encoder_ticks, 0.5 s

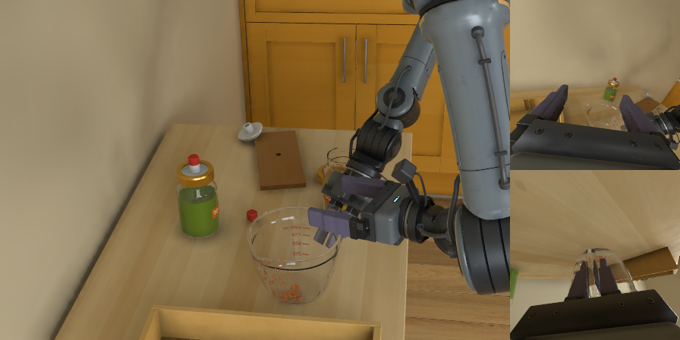R joints -12 40 -60 87 2 -1 13, 213 -113 63, 40 60 -69, -83 56 0, 19. L joints -15 37 -91 102 73 17 -162, 180 79 278, 92 -39 -10, -39 -92 0, 94. Torso joints 756. Base. Camera 57 1165 1003, 19 -83 -52, -98 -19 -5
1915,2504,1367,3043,2072,2031,2200,19,1873,2472,1016,3214,2876,2244,201,94,756,0,0,2048

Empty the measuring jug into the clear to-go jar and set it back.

1914,2500,1367,3033,2075,2043,2198,47,1873,2471,1016,3214,2875,2244,202,94,756,0,0,2048
